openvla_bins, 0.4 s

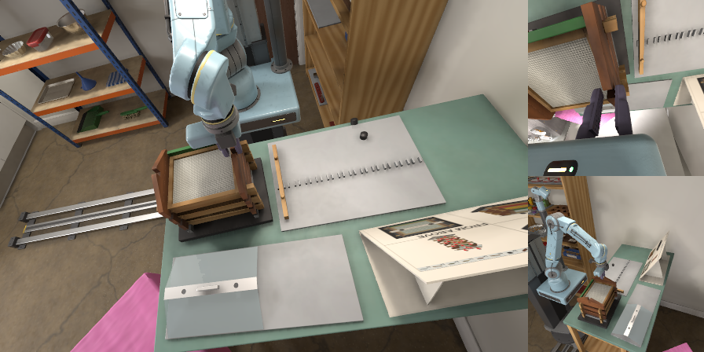R -63 -61 546, 19 49 85, 97 -23 -8, 19. Base. Camera 650, -19 -48 -86

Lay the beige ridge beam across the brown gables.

131 109 98 143 165 196 66 128 128 128
